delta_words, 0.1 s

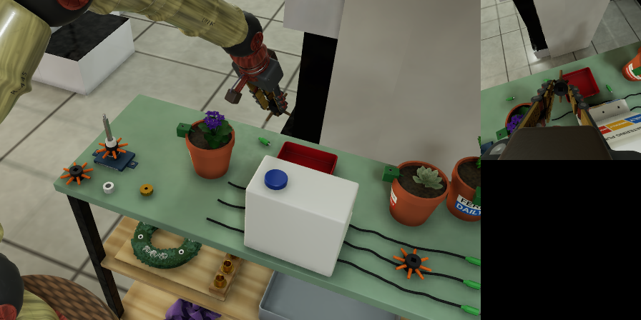R 88 680 880, 30 87 40, 79 2 -62, 32. Base. Camera 914, 1 70 71, 100 -1 0

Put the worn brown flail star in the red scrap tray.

R right 31 down 28 near 5 tipnear 7 cw 2 tipleft 5 close 5 B500500500
